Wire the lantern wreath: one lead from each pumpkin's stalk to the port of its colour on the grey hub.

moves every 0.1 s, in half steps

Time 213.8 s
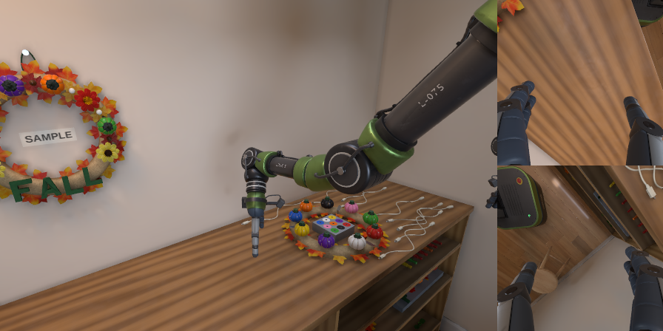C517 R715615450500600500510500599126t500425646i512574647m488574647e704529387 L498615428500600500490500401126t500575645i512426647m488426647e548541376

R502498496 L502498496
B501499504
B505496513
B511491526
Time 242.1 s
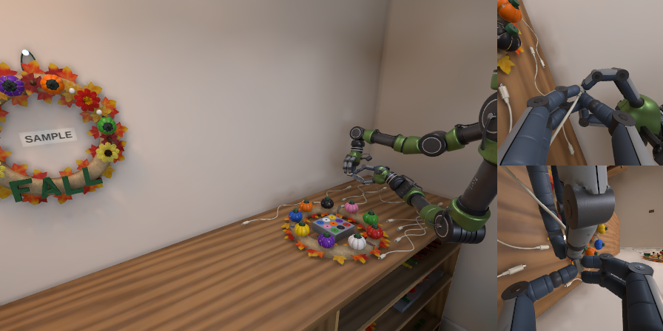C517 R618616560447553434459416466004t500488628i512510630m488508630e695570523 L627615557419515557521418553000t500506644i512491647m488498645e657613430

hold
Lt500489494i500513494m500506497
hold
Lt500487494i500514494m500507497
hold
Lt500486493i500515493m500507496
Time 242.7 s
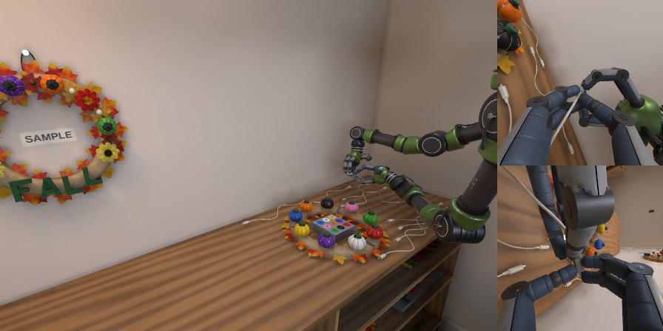C517 R618616560447553434459416466004t500488628i512510630m488508629e695570523 L627615557419516557521418553000t500506644i512491647m488499644e657613430

hold
Rt500505498i500494496m500495497 Lt500485492i500517492m500508496
Rt500502499i500498499m500498499
Rt500499500i500501500m500501500 Lt500484491i500518491m500509495
Rt500498500i500502500m500502500
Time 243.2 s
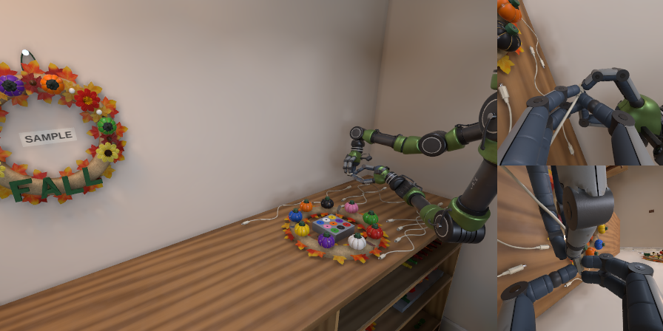C517 R618616560447553434459416466005t500487628i512510630m488508630e695570523 L627615557419516557521418553000t500505644i512491647m488499644e657613430

Rt500497500i500504500m500504500 Lt500483490i500519491m500511495
Rt500496500i500505500m500505500 Lt500482489i500520490m500511494
Rt500493500i500507500m500509500
Rt500492501i500505501m500507501 Lt500481489i500521489m500512493
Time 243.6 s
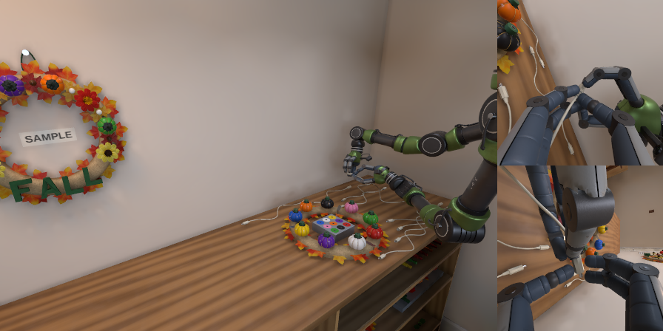C517 R618616560447553434459416466015t500483628i512515630m488514630e695570523 L627615557419515557521418553000t500504643i512491647m488500644e657613430

Rt500496501 Li500522489
Rt500500501 Lt500480488i500523488m500513493
Ri500501500 Lt500479488
Lt500484491i500519490m500509495
R504496500 Lt500490495i500515493m500505498
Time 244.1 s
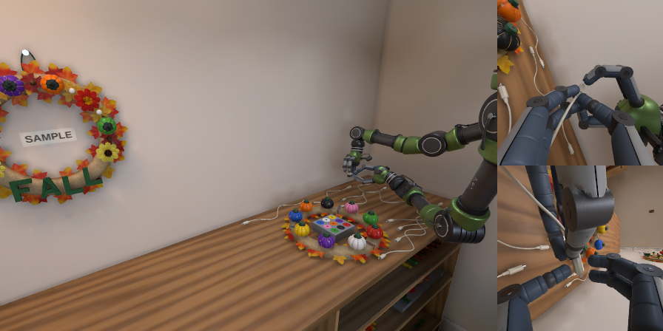C517 R618616560447553434459416466022t500480629i512519631m488518630e695570523 L627615557419515557521418553000t500504643i512491648m488500644e657613430

R516488513 Lt500492497i500513495m500503499
R529482525502498501500 L499498493500498500500
R534484523509492499500 L492500477497494492500
R531492509518486499500 L483502458495490481500t500491496
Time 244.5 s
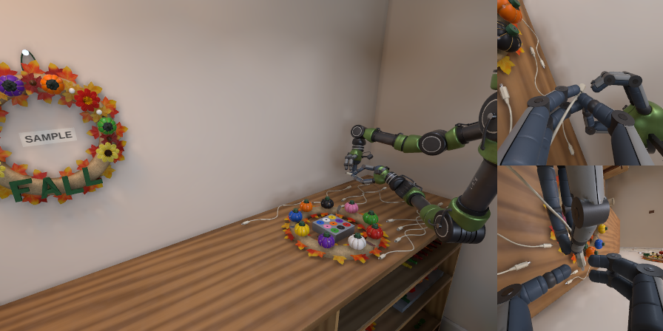C517 R621614563447554434459416464022t500480629i512519630m488518630e697569525 L626615556419516556520418553000t500505644i512491648m488499645e657613430

R526502494524480495500 L473502445493488471500
R520506484528476494500 L464500440489486463500i500513494m500505498
R517508481530474495500 L458496444488484460500
R513510479530472495500 L457496447487482458500t500489495i500514494m500506497
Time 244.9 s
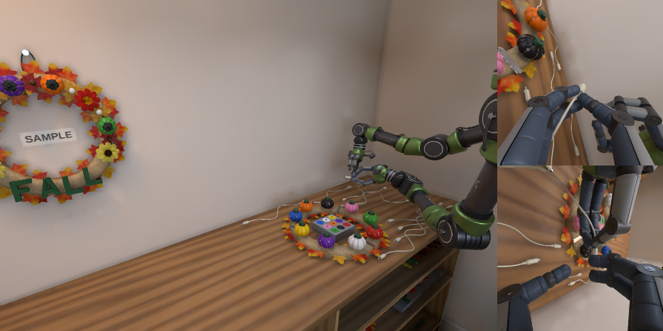C517 R625615562456564437463423448022t500480629i512519630m488518630e697574521 L621616547419533549502418558000t500505644i512491648m488499645e655615424

R514512478530472495500 L455494451486482455500t500488494i500515493m500507496
R513510479530472495500 L455494451487482453500t500487493i500516492m500508496
R512512477530472495500 L453494450485482453500
R512512477530474495500 L453494452485482453500t500486493i500517492m500508496
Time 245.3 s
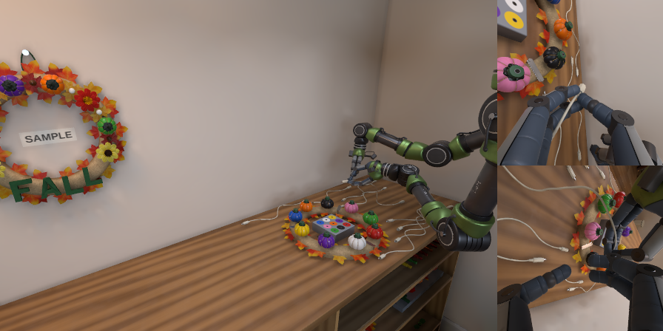C517 R627617560467575442470434431022t500480629i512519630m488518630e697580516 L614616540426555538476425562000t500504644i512491648m488499644e654615423

R510514476530474495500 L452494454484482454500
R510514476530474495500 L452494454486482455500t500485491i500518491m500509495
R510514476530472495500 L449494455486482455500t500490495i500514494m500505498
R511516474531472493500 L449494455487482453500
